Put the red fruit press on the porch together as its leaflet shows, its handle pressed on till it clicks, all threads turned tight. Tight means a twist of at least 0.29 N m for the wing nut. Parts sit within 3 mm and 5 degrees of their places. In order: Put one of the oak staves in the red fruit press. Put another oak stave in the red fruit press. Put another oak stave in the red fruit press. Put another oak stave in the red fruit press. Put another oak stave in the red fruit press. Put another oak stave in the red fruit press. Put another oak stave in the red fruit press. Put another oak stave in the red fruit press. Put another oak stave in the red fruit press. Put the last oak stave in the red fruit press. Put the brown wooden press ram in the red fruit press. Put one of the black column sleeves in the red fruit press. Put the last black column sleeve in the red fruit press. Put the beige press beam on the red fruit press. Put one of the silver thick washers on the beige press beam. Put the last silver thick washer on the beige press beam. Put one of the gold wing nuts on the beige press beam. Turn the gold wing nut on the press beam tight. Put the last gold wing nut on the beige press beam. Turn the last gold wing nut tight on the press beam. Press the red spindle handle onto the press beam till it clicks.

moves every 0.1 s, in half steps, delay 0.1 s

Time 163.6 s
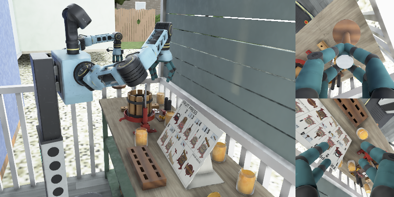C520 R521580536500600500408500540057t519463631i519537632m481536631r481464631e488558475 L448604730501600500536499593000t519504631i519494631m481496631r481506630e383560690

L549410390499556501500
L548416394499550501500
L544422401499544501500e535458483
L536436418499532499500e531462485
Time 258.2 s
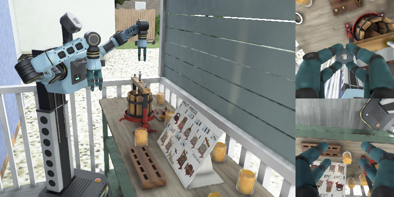C520 R439591533500600500463500593057t519463631i519537632m481536631r481464631e375569513 L495584669500600500500500400003t519510630i519490630m481488630r481510630e451557728

Li501507497m501511495r501492496 B504495432
Li501508497m501511495r501492496 B505494427
Li501508496m501511495r501491496 B505495426
Li501509496m501511495r501490496 B505495428
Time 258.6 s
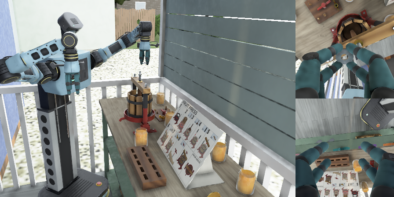C520 R416591518500600500483500598057t519463631i519537632m481536631r481464631e351569511 L500584640500600500480500402004t519509630i519489630m481489630r481511630e468557708

Li501509496m501510496r501490496 B504495433
Li502509496m501510496r501490496 B504496441
Li502509496m502510496r502490496 B503497451
Li502509496m502510496r502490496 B502498464
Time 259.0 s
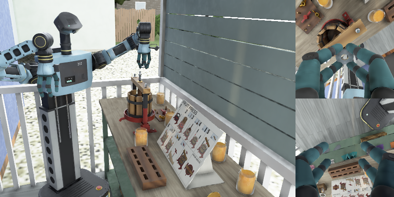C520 R391591508500600500503500600057t519463631i519537632m481536631r481464631e323569516 L498584610500600500460500408004t519509630i519489630m481489630r481511630e482557680

Li502509496m502510496r502490496 B501498479
Li502509496m502510496r502489495
Li502509496m502510496r502489495
Li502509497m502510496r502489496
